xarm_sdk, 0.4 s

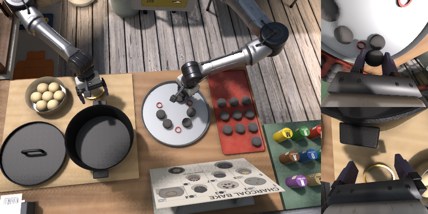R 510 -304 88, 38 16 -91, 39 -92 0, 94. L 480 97 68, 0 0 -100, -79 -61 0, 42. Base. Camera 951 -84 1075, -37 6 -93, 2 100 6
right.set_servo_cartesian([509.8, -303.9, 88.3, 180.0, -24.6, 22.8])
right.set_gripper_position(850)
left.set_servo_cartesian([480.2, 97.4, 68.2, 179.8, 0.0, -52.3])
left.set_gripper_position(381)
base.move(0.0, 0.0, 0.0)

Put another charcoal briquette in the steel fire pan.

right.set_servo_cartesian([509.8, -304.2, 88.1, 180.0, -24.7, 22.8])
left.set_servo_cartesian([490.4, 29.1, 36.3, 180.1, -0.2, -54.8])
left.set_gripper_position(291)
